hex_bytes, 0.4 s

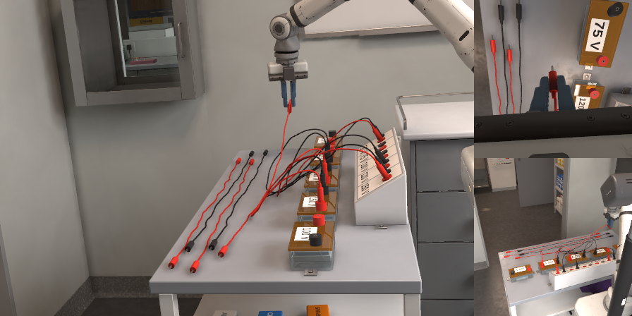R 126 332 1915, -1 99 10, 100 1 1, 12. Camera 516, -2 25 97, 100 9 0

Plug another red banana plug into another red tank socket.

84EAA679B7F549D73BFFF
